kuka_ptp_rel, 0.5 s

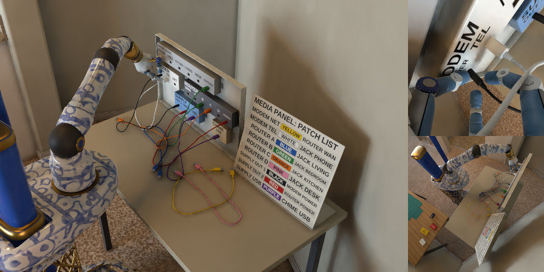R joints -20 62 24 53 -61 49 -108, 751 279 972, 60 -12 -79, -77 16 -61, 25, tips 0 -19 147, 19 11 142, -18 10 144. Torso joints 571. Base. Camera -570 -1078 2030, 62 50 -60, 63 -78 0

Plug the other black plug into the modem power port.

PTP_REL {A1 -5.31, A2 -12.13, A3 -1.72, A4 9.38, A5 4.15, A6 12.74, A7 14.48}
GRIP(23.8)
SET_thumb({thumb_x 0.0, thumb_y 8.9, thumb_z -3.1})
SET_index({index_x -0.9, index_y -1.0, index_z 0.9})
SET_middle({middle_x 0.9, middle_y 0.0, middle_z 0.9})
